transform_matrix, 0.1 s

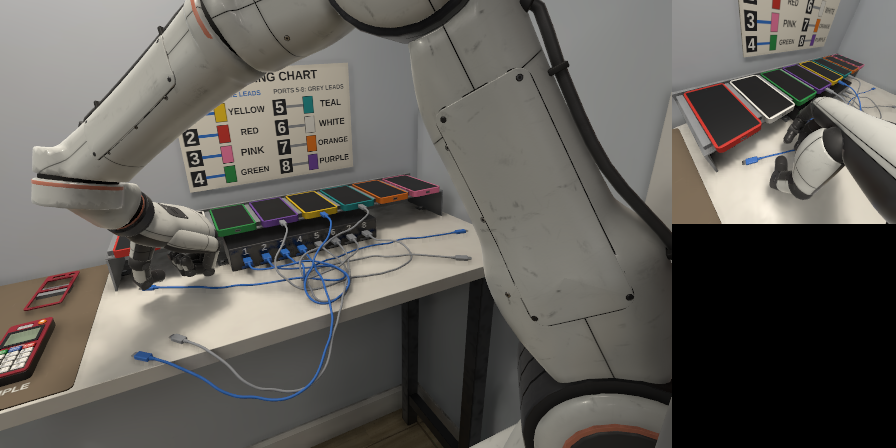R 609 325 33, 36 20 -91, 48 -87 0, 14, tips 24 42 155, 24 92 157, 9 61 105, -14 57 94, -30 56 84. Base. Camera -71 268 343, 87 -34 -36, -39 -92 -7
matrix: 0.798 0.484 0.358 0.609 0.440 -0.875 0.203 0.325 0.411 -0.005 -0.912 0.033; gripper: 0.014; thumb: 0.024 0.042 0.155; index: 0.024 0.092 0.157; middle: 0.009 0.061 0.105; ring: -0.014 0.057 0.094; little: -0.030 0.056 0.084
base: 0.000 0.000 0.000

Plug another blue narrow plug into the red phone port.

matrix: 0.799 0.484 0.357 0.612 0.440 -0.875 0.203 0.326 0.411 -0.005 -0.912 0.026; thumb: 0.024 0.041 0.155; index: 0.024 0.092 0.156; ring: -0.014 0.057 0.093
